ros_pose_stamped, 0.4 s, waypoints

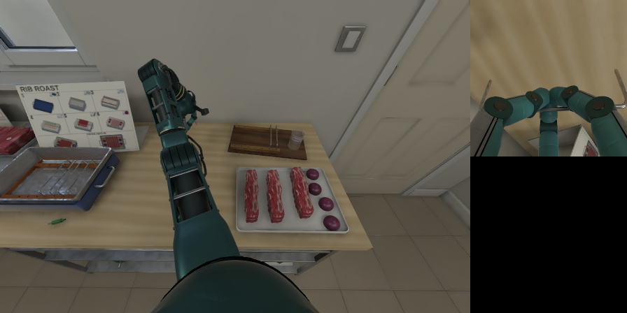R 665 201 145, 10 14 -99, -59 80 6, 0, tips 0 -7 153, 7 4 153, -6 3 154. Base. Head 0 47. Camera 110 0 569, 68 0 -73, 0 -100 0
pose: {position: {x: 0.6645, y: 0.2013, z: 0.1451}, orientation: {x: -0.309, y: 0.947, z: 0.052, w: 0.069}}
gripper: {position: 0.0000}
thumb: {thumb_x: 0.0000, thumb_y: -0.0067, thumb_z: 0.1532}
index: {index_x: 0.0074, index_y: 0.0043, index_z: 0.1531}
middle: {middle_x: -0.0059, middle_y: 0.0034, middle_z: 0.1539}
base: {forward: 0.0000, left: 0.0000, turn_left: 0.000}
head: {pan: -0.001, tilt: 0.821}

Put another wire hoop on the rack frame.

pose: {position: {x: 0.6311, y: 0.3068, z: 0.1479}, orientation: {x: -0.281, y: 0.955, z: 0.043, w: 0.083}}
thumb: {thumb_x: 0.0000, thumb_y: 0.0003, thumb_z: 0.1498}
index: {index_x: 0.0012, index_y: 0.0007, index_z: 0.1500}
middle: {middle_x: 0.0023, middle_y: -0.0017, middle_z: 0.1494}
base: {forward: -0.0005, left: 0.0000, turn_left: 0.001}
